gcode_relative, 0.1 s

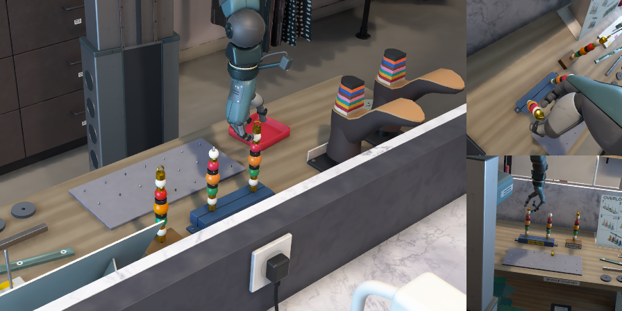R 634 -28 198, -19 57 -80, 24 -76 -60, 19, tips 15 23 125, 15 71 126, 6 43 74. Base. Camera 1838 -828 1048, -72 44 -54, 50 86 4

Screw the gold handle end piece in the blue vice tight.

G91 G1 X0.4 Y0.8 Z0.4 A0.0 B0.0 C11.5 S19.4
